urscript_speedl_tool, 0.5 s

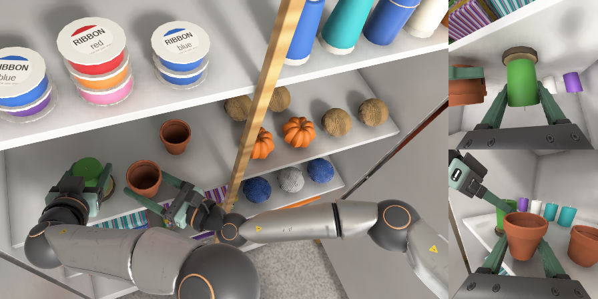R -110 682 306, -86 14 49, 49 -1 87, 53. L -203 655 316, -2 57 82, -100 0 -3, 54. Camera 1578, 9 86 50, 99 -11 0

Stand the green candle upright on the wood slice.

speedl(in_tool([0.000, 0.000, 0.000, 0.00, 0.00, 0.00]), a=5) # right
rq_move(118) # right
speedl(in_tool([0.013, -0.001, 0.010, -0.01, 0.01, 0.01]), a=5) # left
rq_move(0) # left
